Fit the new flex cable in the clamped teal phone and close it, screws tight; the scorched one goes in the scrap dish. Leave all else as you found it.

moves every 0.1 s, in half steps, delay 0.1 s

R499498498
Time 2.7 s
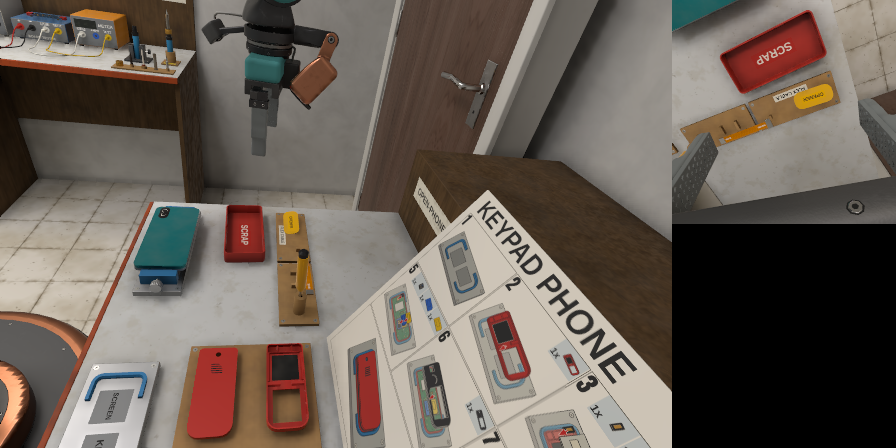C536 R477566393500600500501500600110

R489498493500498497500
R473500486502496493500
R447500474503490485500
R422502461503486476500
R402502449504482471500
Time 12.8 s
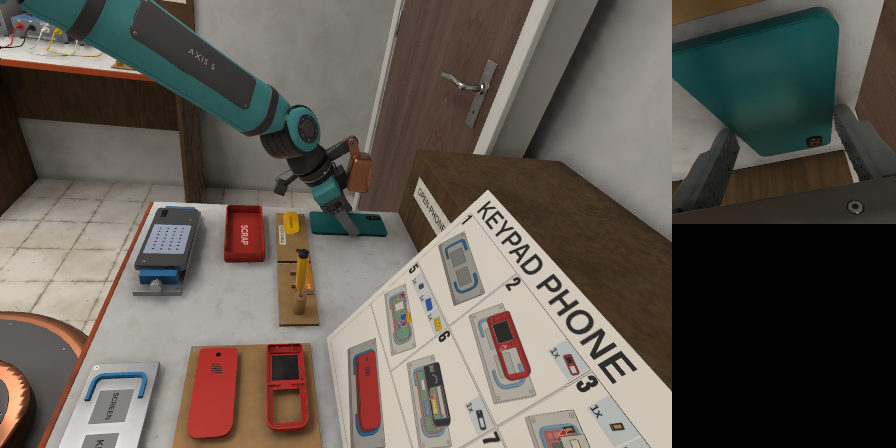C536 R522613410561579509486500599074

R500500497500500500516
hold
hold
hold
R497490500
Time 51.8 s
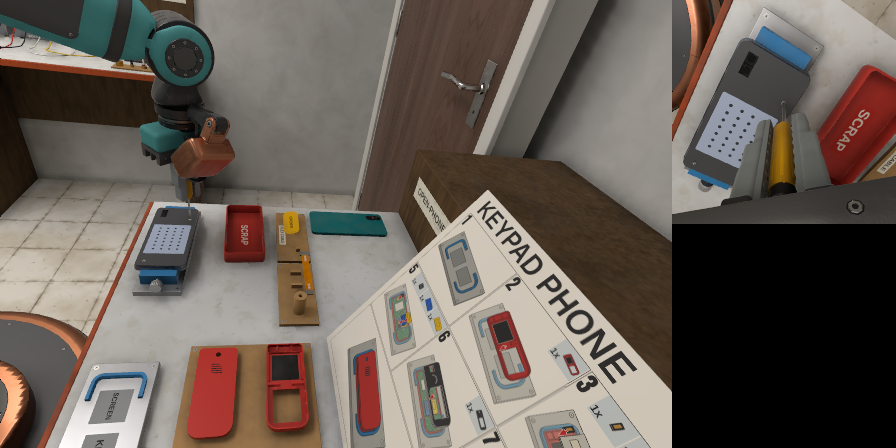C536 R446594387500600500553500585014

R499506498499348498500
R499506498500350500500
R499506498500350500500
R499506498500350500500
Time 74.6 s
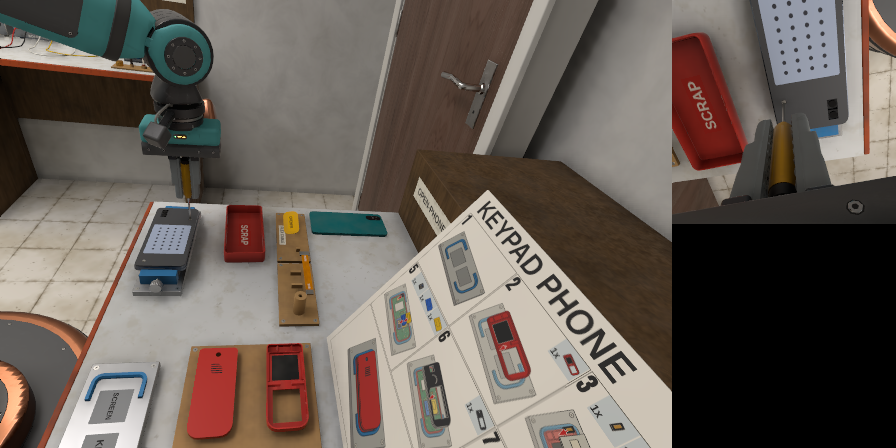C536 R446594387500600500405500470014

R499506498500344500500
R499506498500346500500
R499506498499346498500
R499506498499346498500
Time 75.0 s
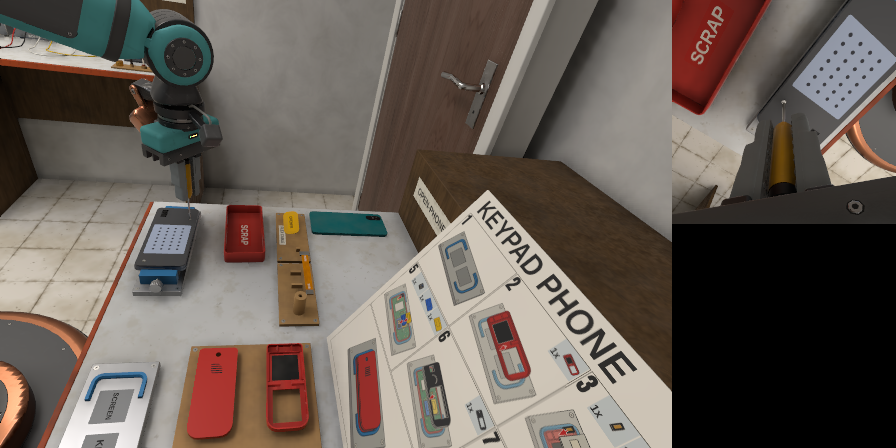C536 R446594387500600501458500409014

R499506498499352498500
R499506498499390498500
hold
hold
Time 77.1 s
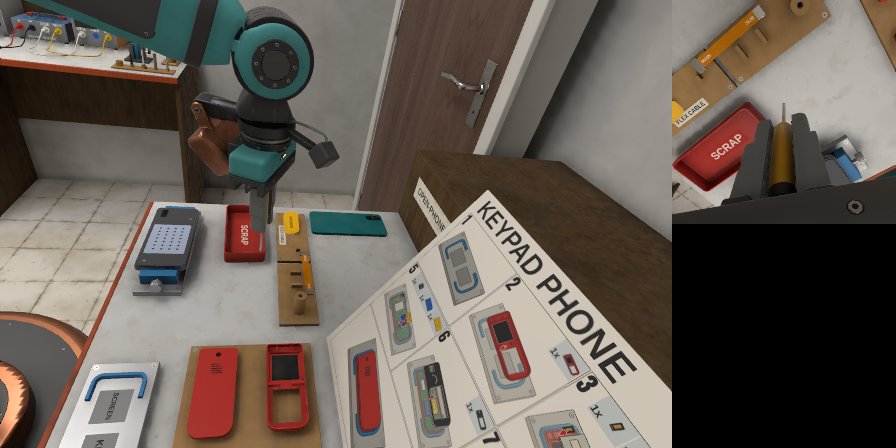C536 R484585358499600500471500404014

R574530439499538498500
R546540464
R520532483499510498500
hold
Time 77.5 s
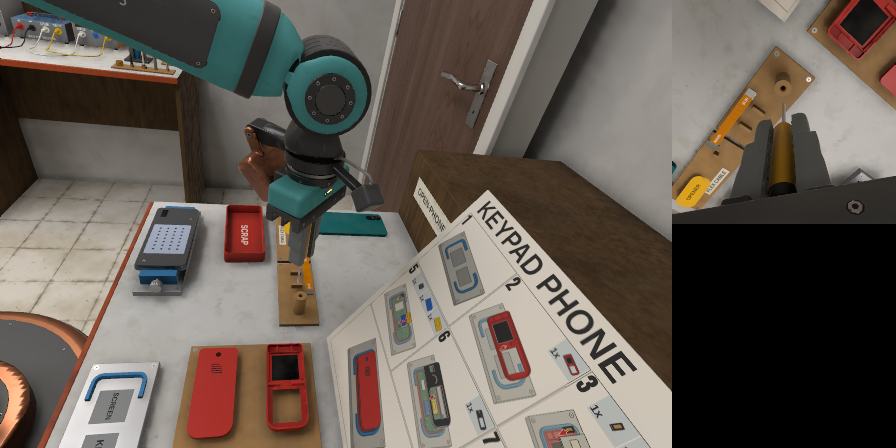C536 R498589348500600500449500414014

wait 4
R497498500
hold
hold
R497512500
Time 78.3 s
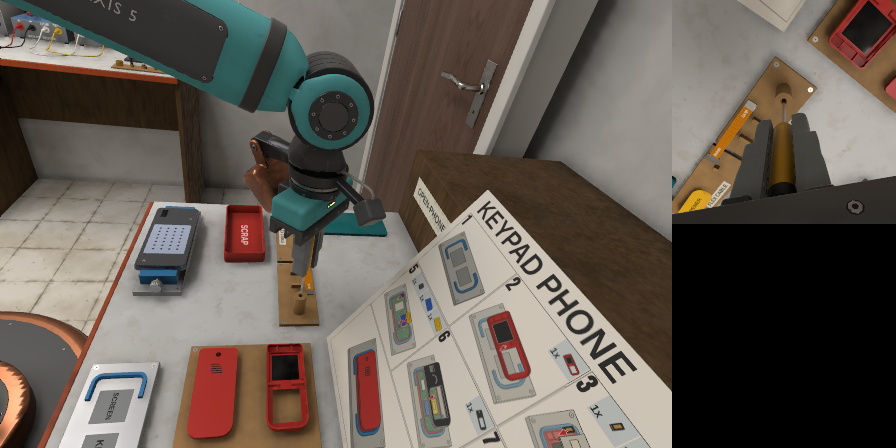C536 R499591347500600500448500415014

R498526501500502500500
R498542501
R498550501
R499546498
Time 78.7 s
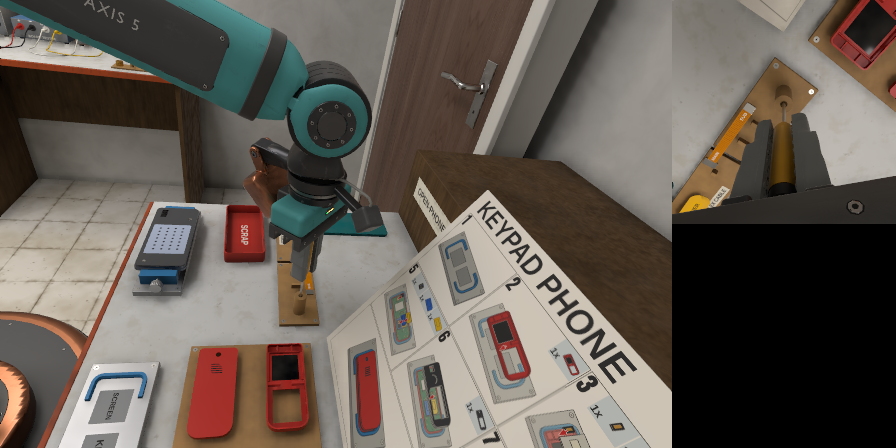C536 R499595347500600500447500415014

R499534498
R499520498
hold
hold
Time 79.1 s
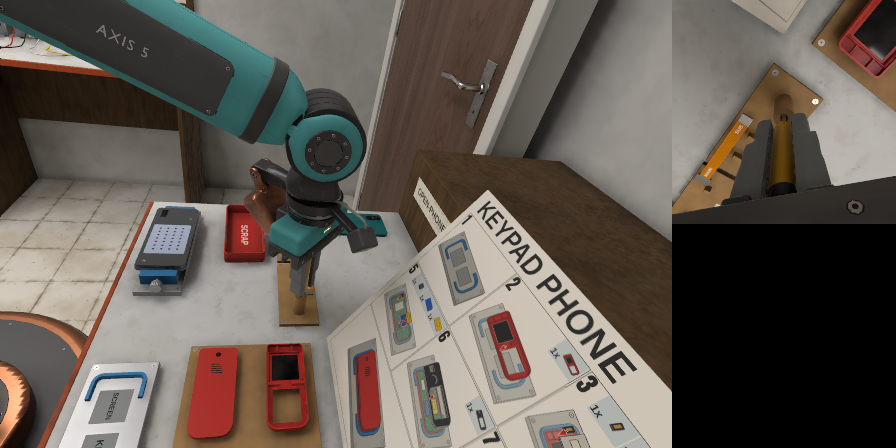C536 R499601347500600500447500415014

hold
R497500500500500500540
R497500500500500500540
R497500500500500500540
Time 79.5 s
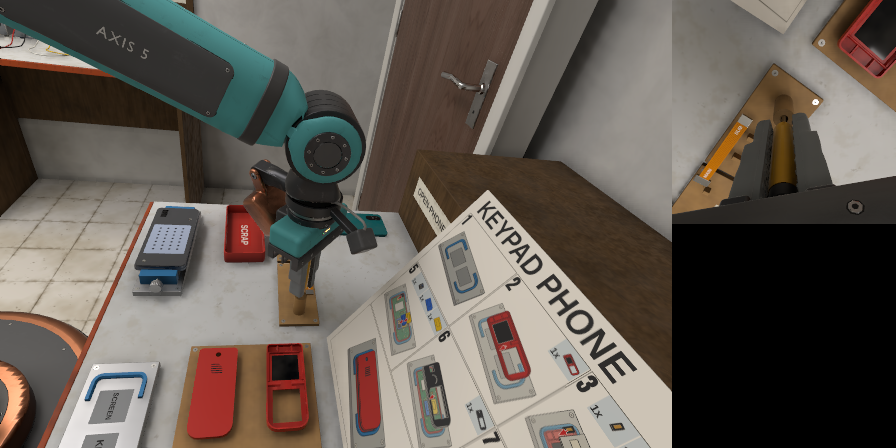C536 R499601347500600500447500415026

R499498498500500500540
R499496498500500500523
hold
R498486501
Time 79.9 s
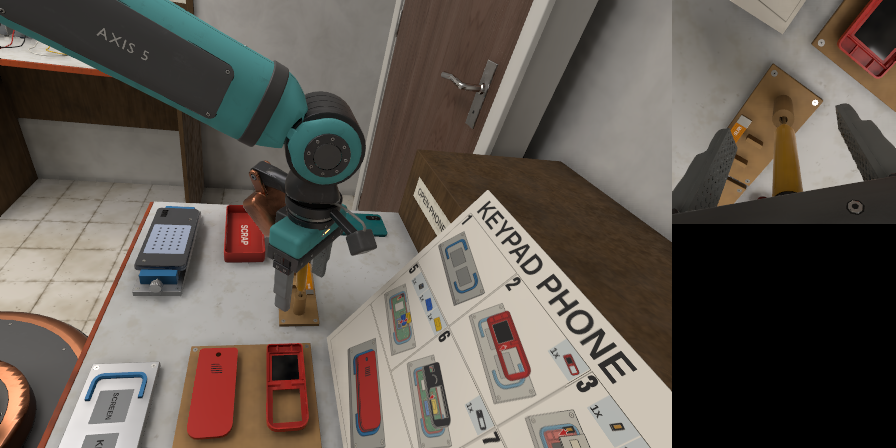C536 R499602347500600500447500415078

R498470501
R493454504500502500500
R478448508500508500500
R454460520500518500500
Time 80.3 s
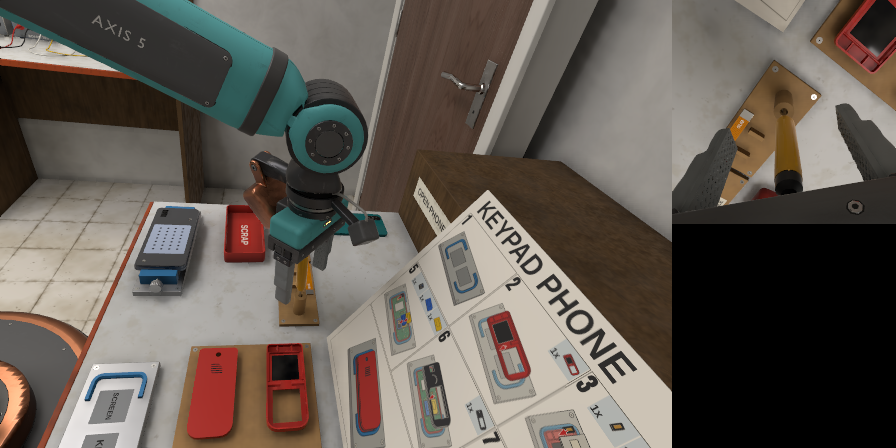C536 R498597347500600500447500415078

R423478536500532500500
R397496551502544499500
R379510558502552499500
R372518562502556499500
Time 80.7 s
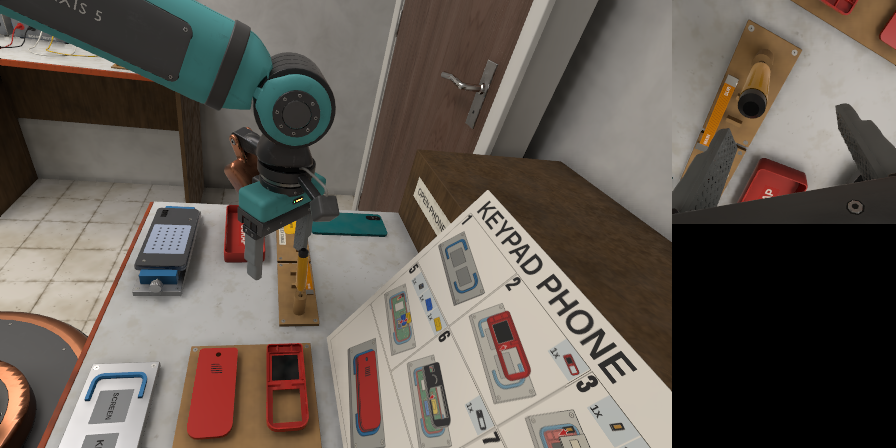C536 R487594353500600500433500426078

R369522562500556500500
R367524563501556502500
R367522563501556502500
R370522563501556502500
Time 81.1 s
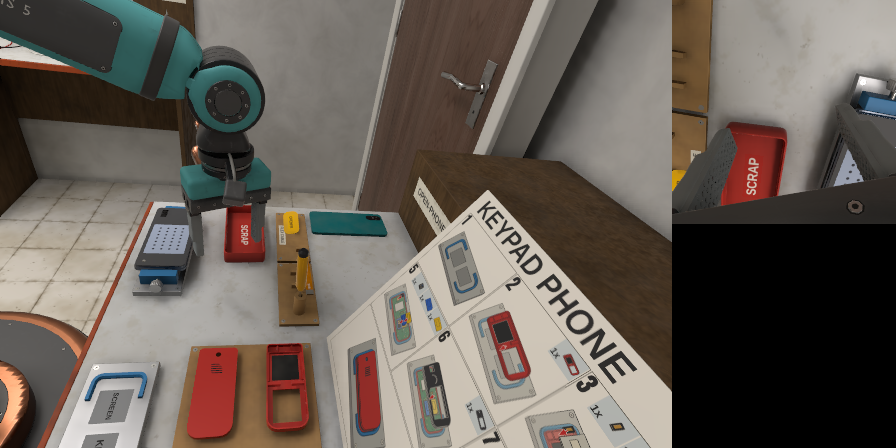C536 R467598363500600499414500450078

R373522561501556502500
R388520553501550502500
R410516542501540502500
R438510529500526500500
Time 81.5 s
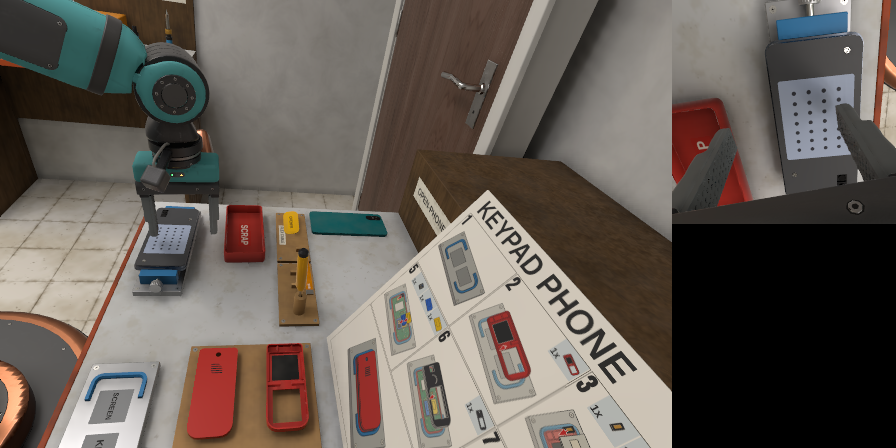C536 R448601372500600499403500477078

hold
hold
hold
hold
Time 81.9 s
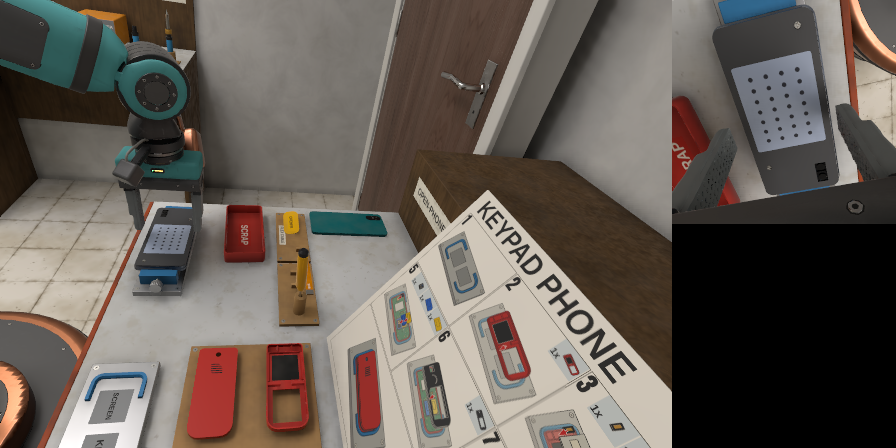C536 R442603375500600499401500485078

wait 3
R497508500
R497518500
R497522500
R498518501
R498510501502500499500
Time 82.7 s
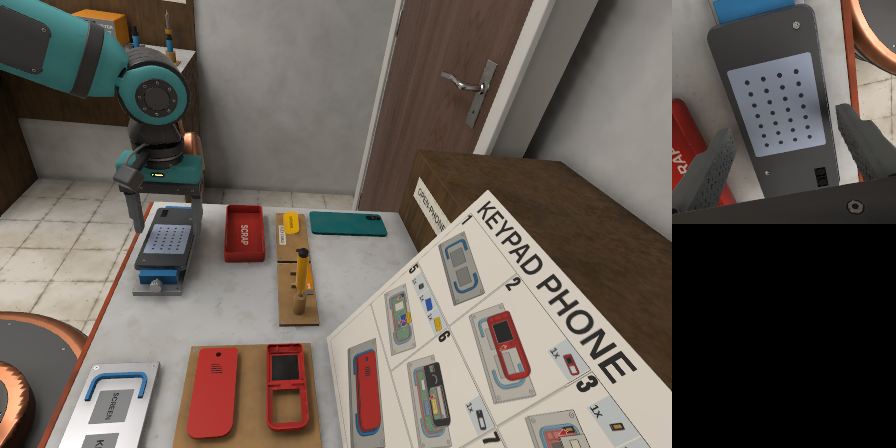C536 R442605375500600499401500485078

hold
hold
hold
R499500498
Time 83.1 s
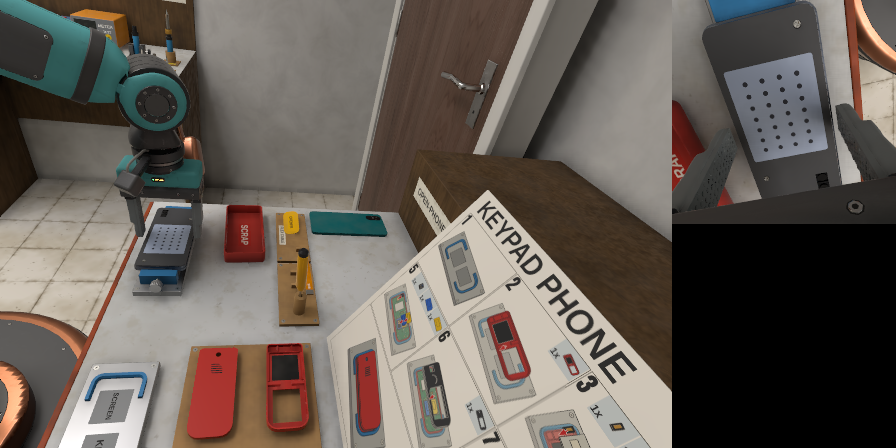C536 R442606375500600500401500485078

hold
hold
R499498498
hold
hold
hold
R498498501
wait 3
R497498500500500500497
R497498500500500500496
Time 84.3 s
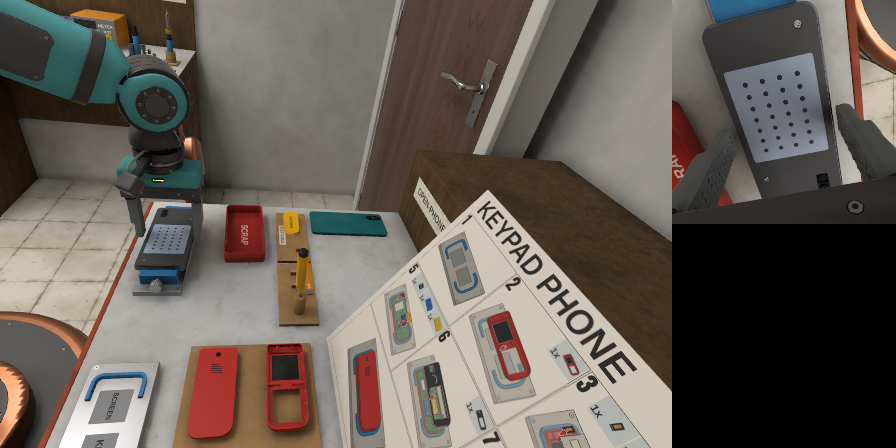C536 R442606375500600500401500485078

hold
R499498498500500500497
hold
R499498498500500500497
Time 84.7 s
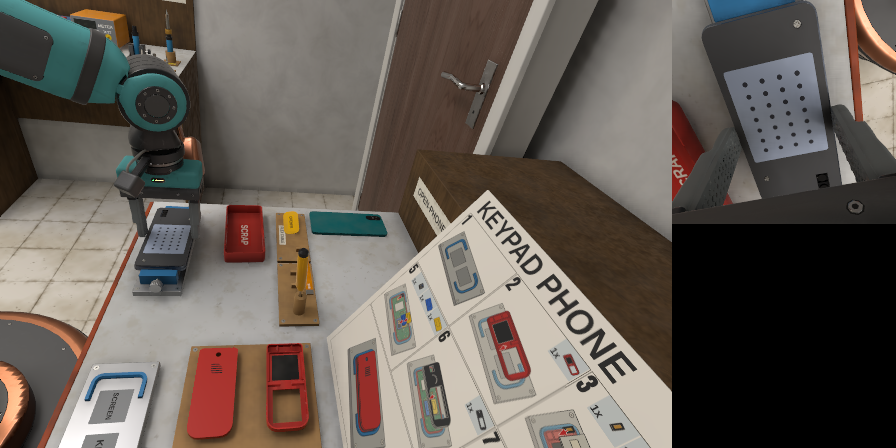C536 R442606375500600500401500485071

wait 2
R498498501500500500496
R498498501500500500509
R498500501
hold
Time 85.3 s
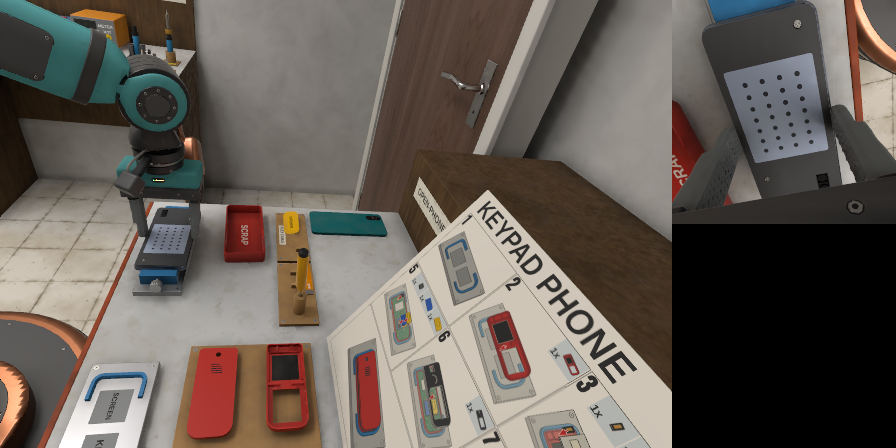C536 R442606375500600500401500485071

R499502498
hold
hold
R499502498500500500506
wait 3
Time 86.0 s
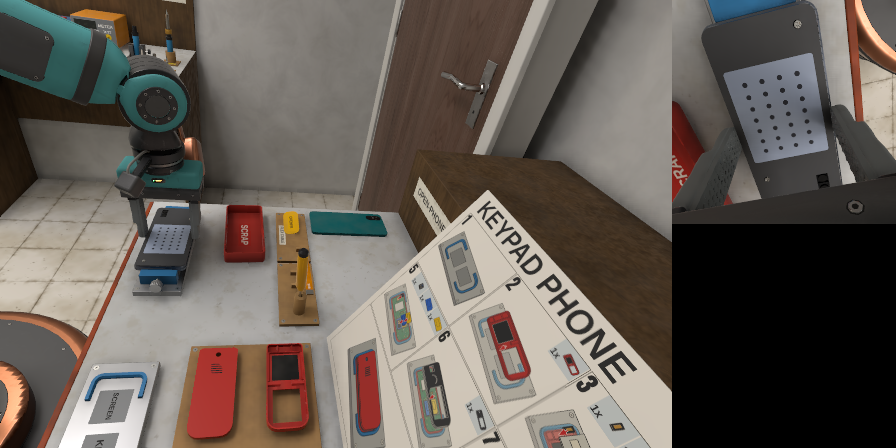C536 R442607375500600500401500485071

R497498500
R497492500
R503480500
R513466500
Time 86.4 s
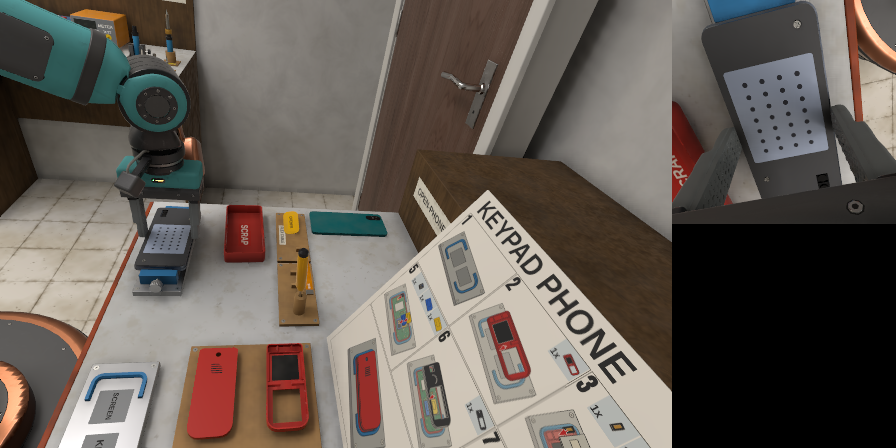C536 R442606375500600500401500485071

R540464500
R578472499
R612486499
R636498500
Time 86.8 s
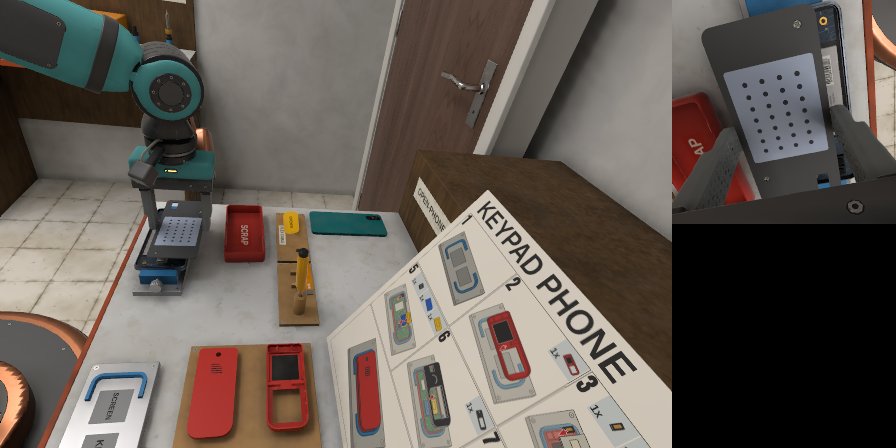C536 R449601375500600500401500485071

R648506501
R650508501
R652510500
R652510500
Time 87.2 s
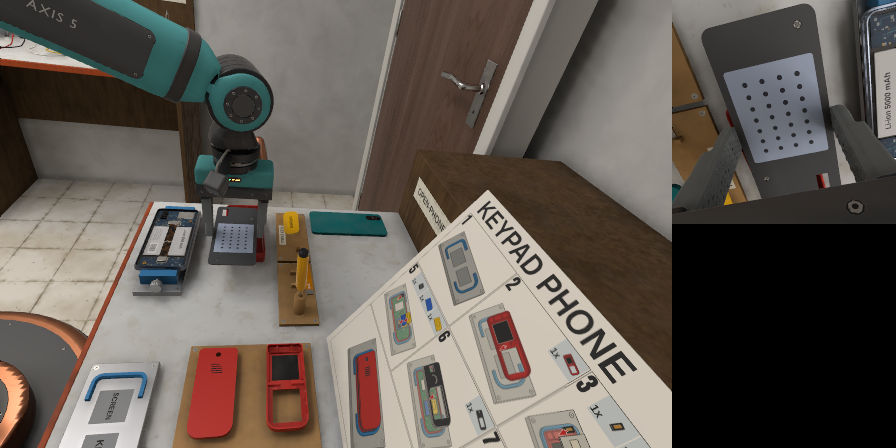C536 R472602375499600500401499485071

R652512500
R652512500
R652514500
R652516500
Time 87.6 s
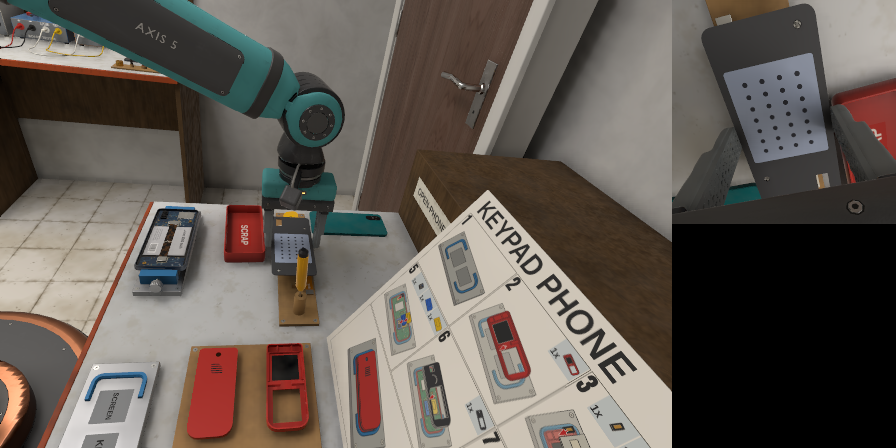C536 R496604376499600500401499485071

R636526500
R611540498
R575546499
R541542499
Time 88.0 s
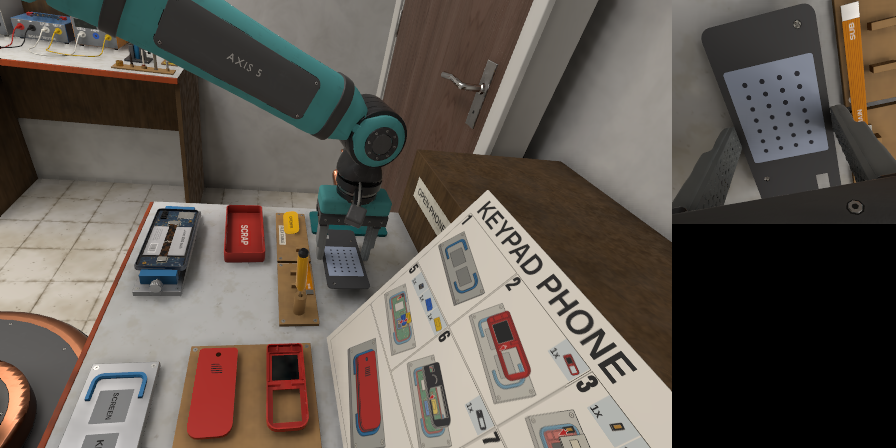C536 R517609376499600500401499485071

R516530500
hold
hold
hold
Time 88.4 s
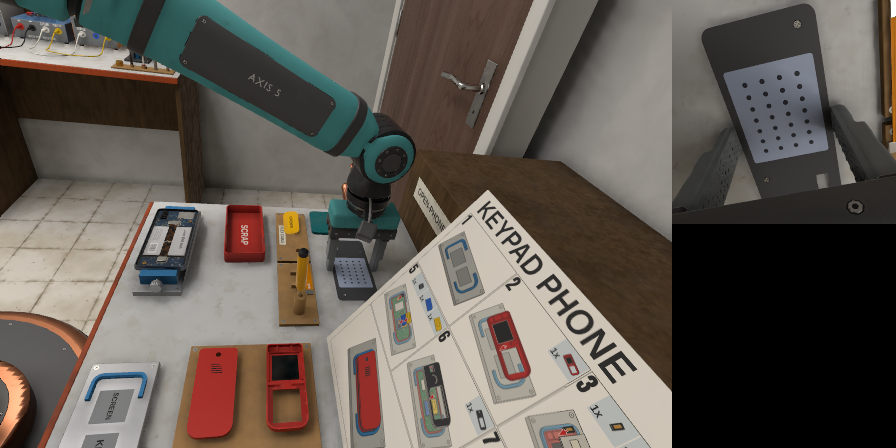C536 R520614376500600500401500485071

R499500498500500500510
hold
hold
hold
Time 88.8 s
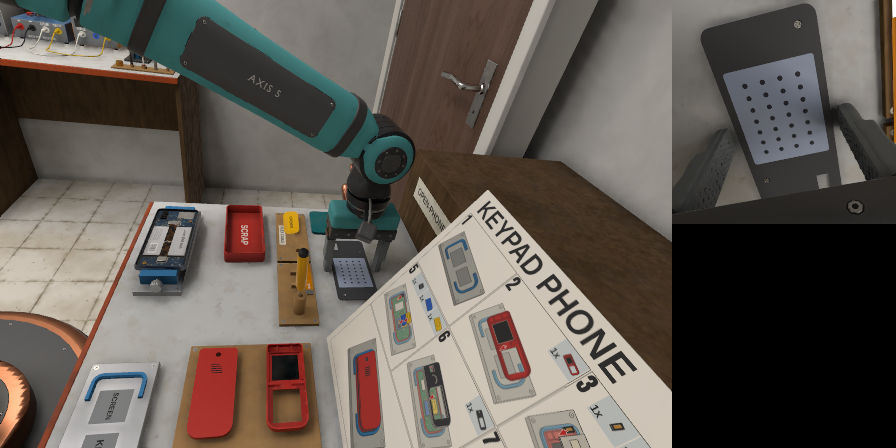C536 R521615376500600500401500485081

R499494498
R496480498
R491466502
R467456510
R437456522
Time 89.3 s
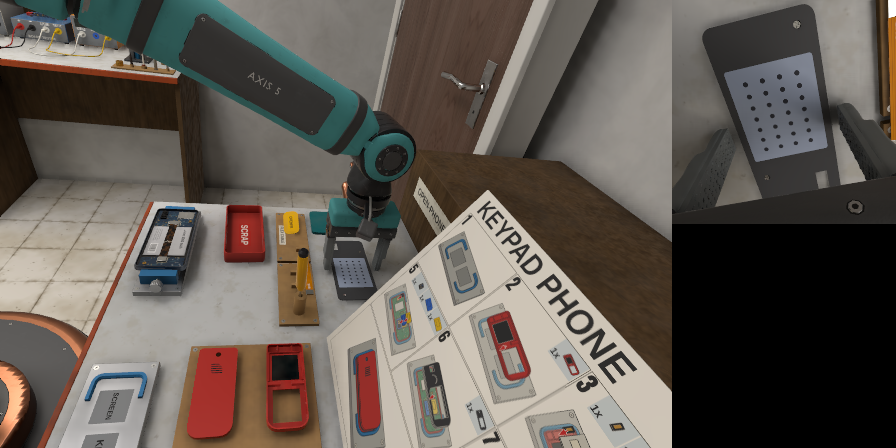C536 R520613376500600500401500485081

R402464533
R379474540
R364482537
R358486531
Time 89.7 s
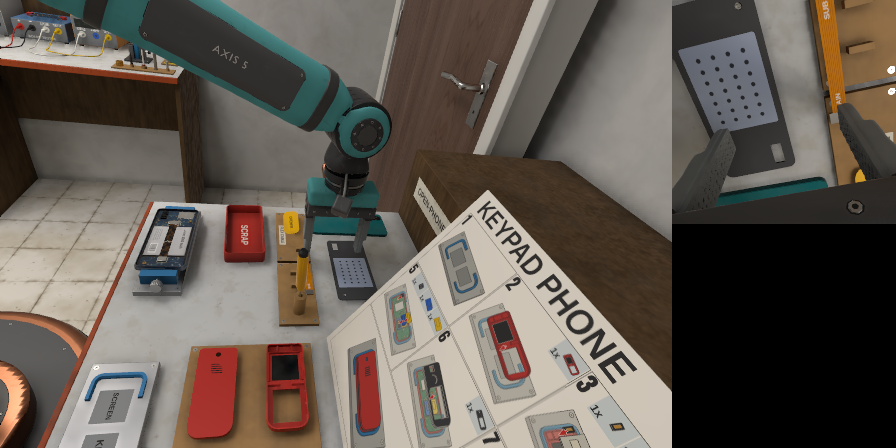C536 R508607380500600500401500485081

R355486521
R354488514
R353488506
R352488502
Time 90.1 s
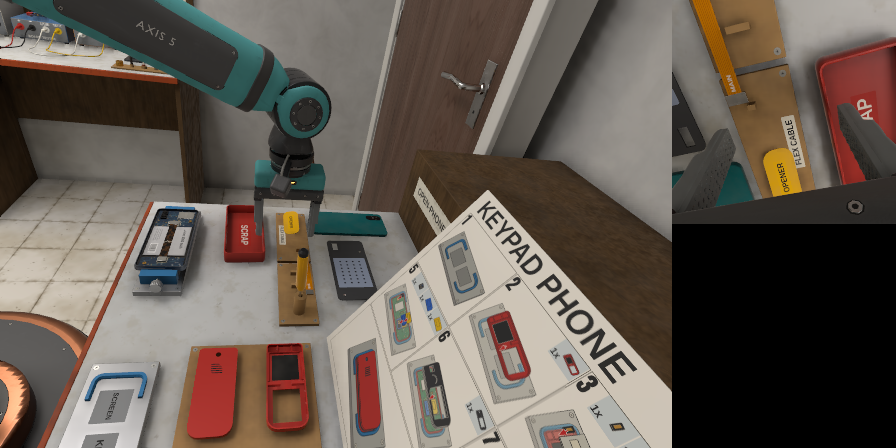C536 R486605385500600499401500485081

R351488498
R353488497
R356488494
R361490494
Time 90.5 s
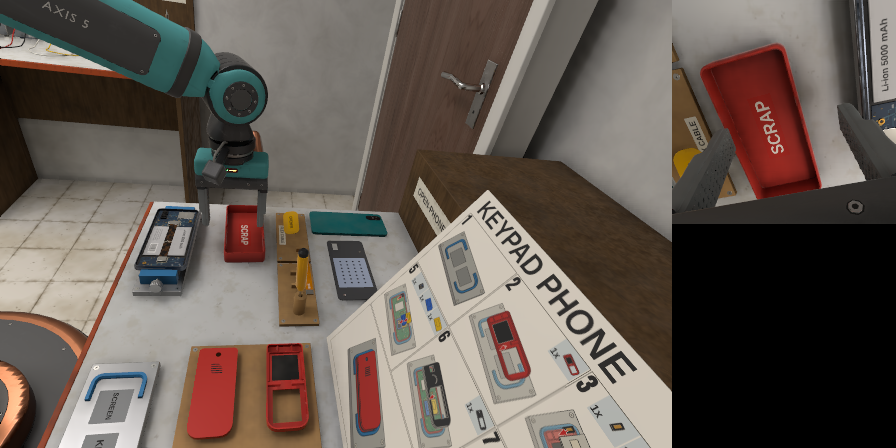C536 R463604385501600500401500485081

R384492493
R411494494
R446496496
R472496498
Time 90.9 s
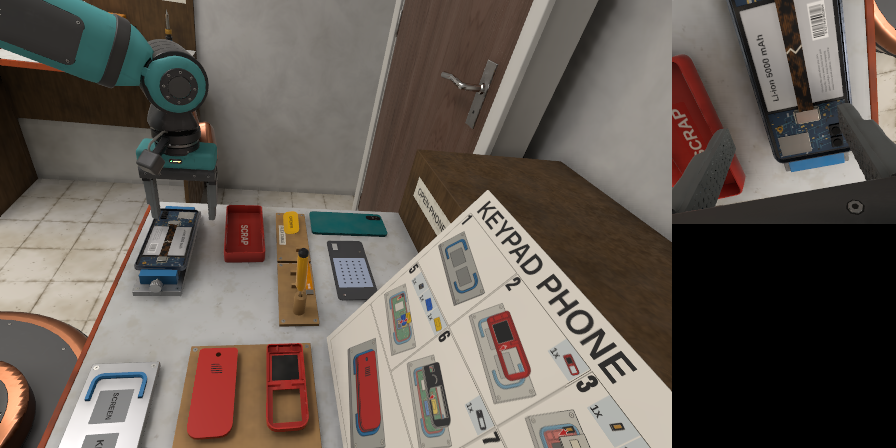C536 R444603384501600500401501485081

hold
hold
hold
hold
hold
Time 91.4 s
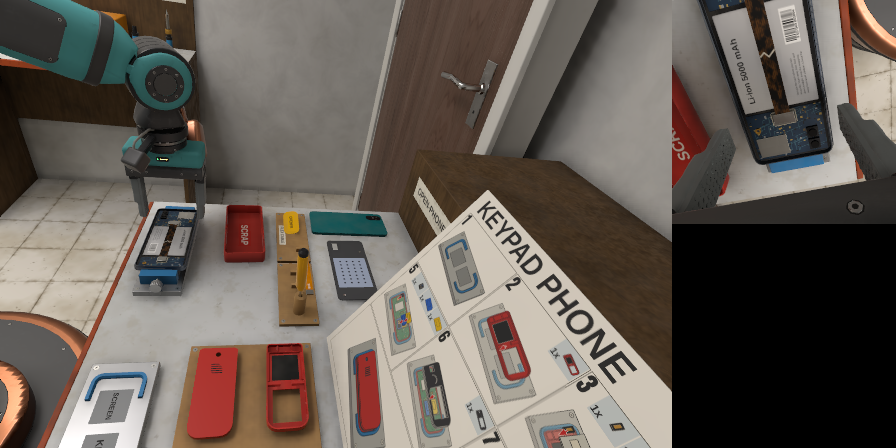C536 R440602384500600500401500485081

R497502500500500500460
R497504500500500500460
R497508500500500500460
R500510500500500500463
R500512500
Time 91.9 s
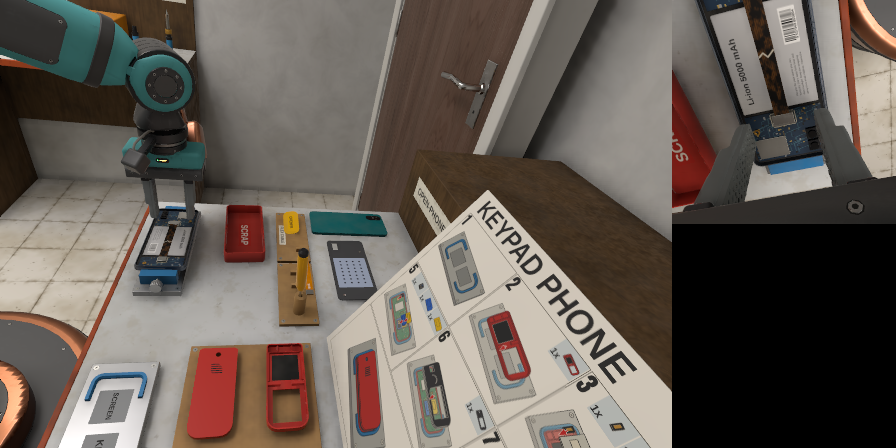C536 R440603384500600500401500485039

R500514500
R497516500
R497516500
hold
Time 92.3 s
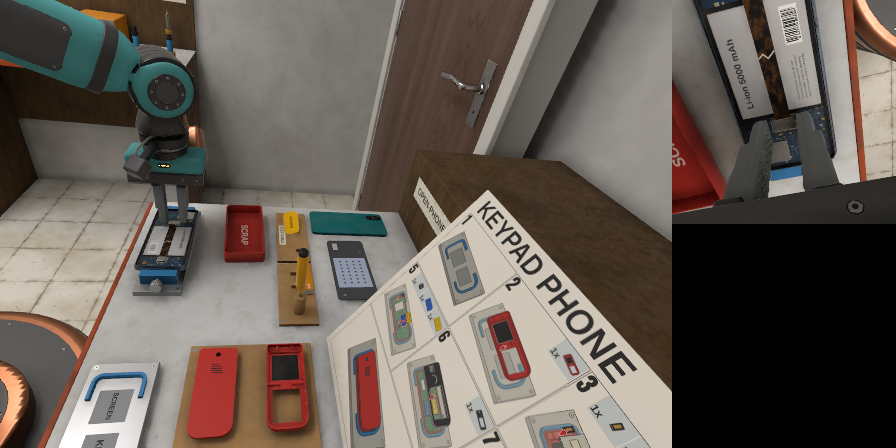C536 R440606384500600500401500485021

R499506498
hold
hold
R499500498500500500493
hold
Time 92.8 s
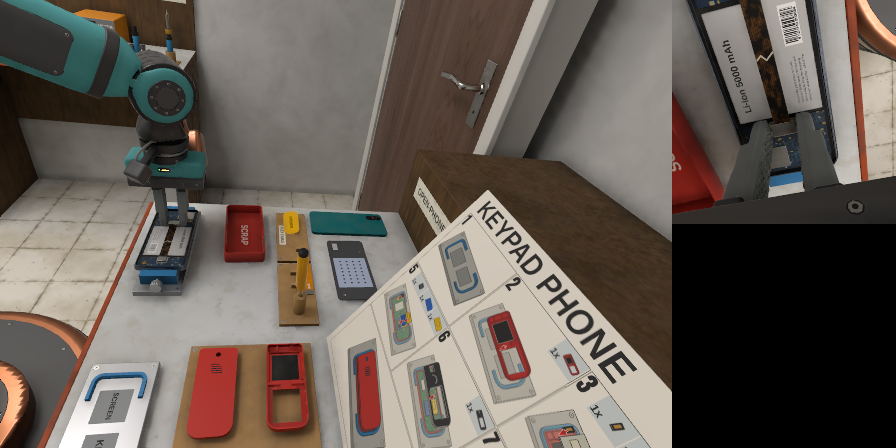C536 R440607384500600500401500485021

R499500498500500500493
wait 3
R499494498
R499486498
R500476500
R507466505
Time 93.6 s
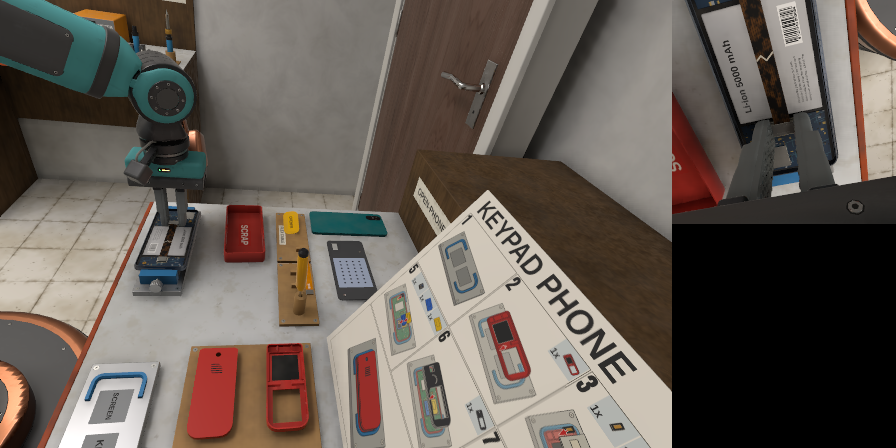C536 R440607384500600500401500485017

R527470519
R552480537500498500500
R581494555500496500500
R595508566500494500500
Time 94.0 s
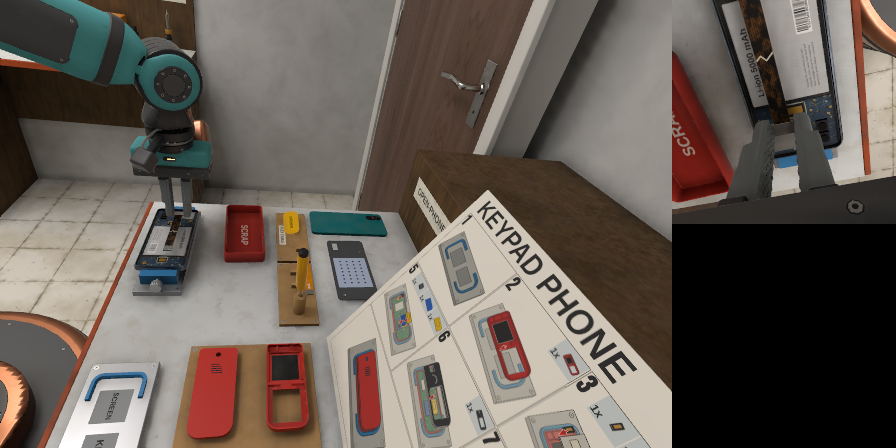C536 R444602386500600500401500485017

R602514571500494500500
R599518568499494498500
R582516556499494498500
R562512542
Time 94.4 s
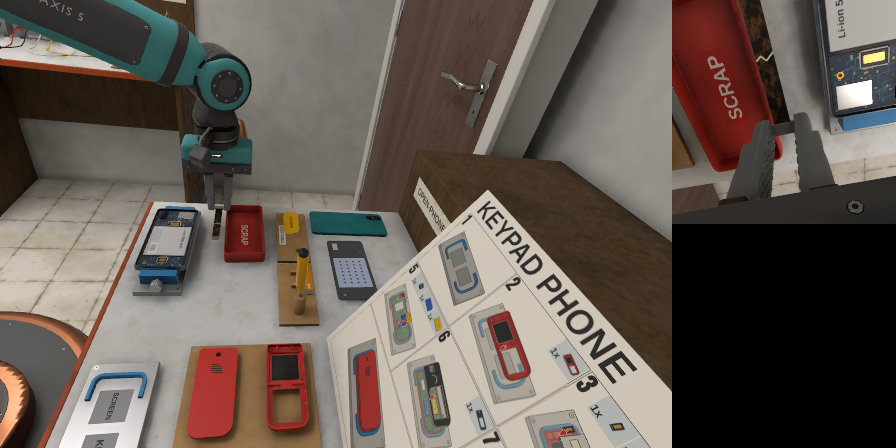C536 R459604397499600499402499482017

R536506524
hold
hold
R500496500502500499500
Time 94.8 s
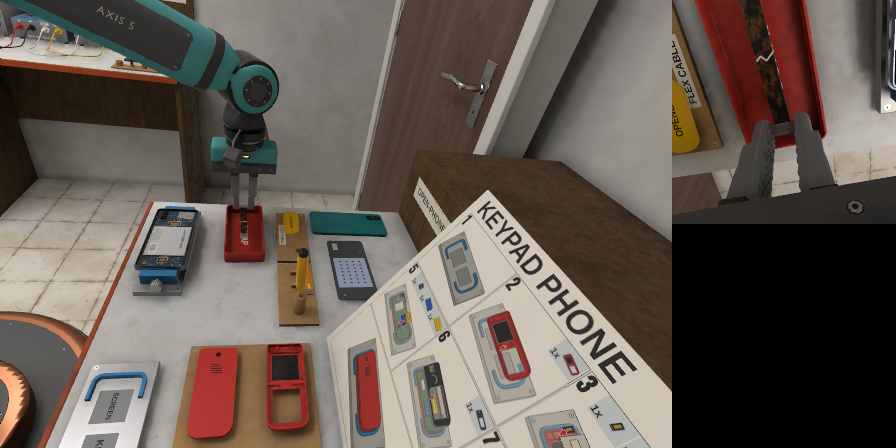C536 R467606402500600499402499480017

hold
R499498498
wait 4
R497496497
hold
hold
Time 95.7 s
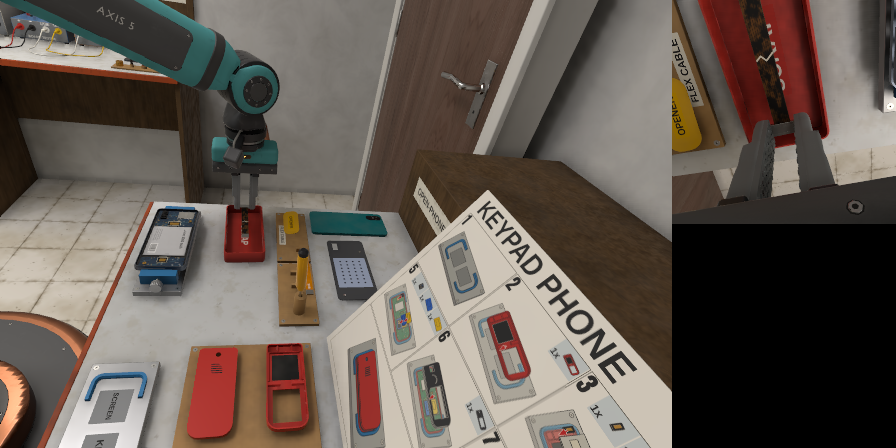C536 R467606402500600499402500480017

R500516497
R500534497
R499544496
R497540497
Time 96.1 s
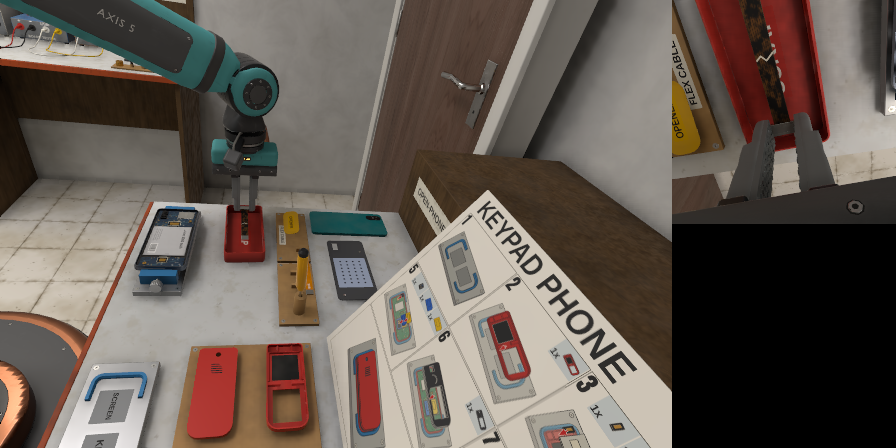C536 R467608402500600499402500480017

R497526497
hold
hold
hold
